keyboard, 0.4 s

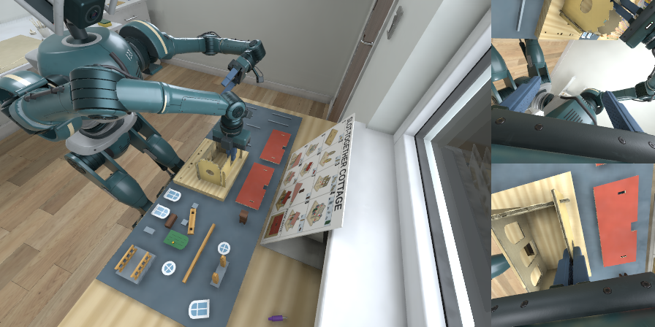R -21 564 511, 0 100 1, 93 0 -37, 3. L -59 461 766, -58 43 -69, 10 -80 -59, 100. Base. Camera 679, 4 76 65, 100 -5 0

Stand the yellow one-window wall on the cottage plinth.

R> f10 x3
